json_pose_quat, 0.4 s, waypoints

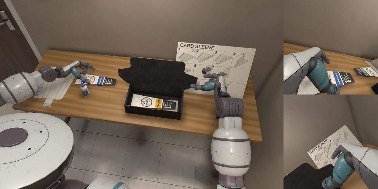R 809 -313 248, 31 81 -49, 91 -41 -9, 57, tips 22 5 154, 21 111 155, 9 54 93. L 770 351 58, 21 -78 -60, -97 -26 0, 63, tips 21 -1 153, 21 -115 155, 9 -54 93. Base. Camera 73 -336 1082, 53 25 -81, 39 -92 -3
{"right": {"position": [0.809, -0.313, 0.248], "rotation": [0.308, -0.737, -0.449, -0.401], "gripper": 0.057, "thumb": [0.022, 0.005, 0.154], "index": [0.021, 0.111, 0.155], "middle": [0.009, 0.054, 0.093]}, "left": {"position": [0.770, 0.351, 0.058], "rotation": [0.274, 0.710, -0.543, 0.357], "gripper": 0.063, "thumb": [0.021, -0.001, 0.153], "index": [0.021, -0.115, 0.155], "middle": [0.009, -0.054, 0.093]}, "base": [0.000, 0.000, 0.000]}

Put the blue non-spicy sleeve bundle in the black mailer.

{"right": {"position": [0.860, -0.329, 0.233], "rotation": [0.374, -0.640, -0.575, -0.346], "gripper": 0.058}, "left": {"position": [0.771, 0.352, 0.058], "rotation": [0.275, 0.709, -0.542, 0.357], "thumb": [0.022, -0.001, 0.153], "middle": [0.009, -0.055, 0.091]}}
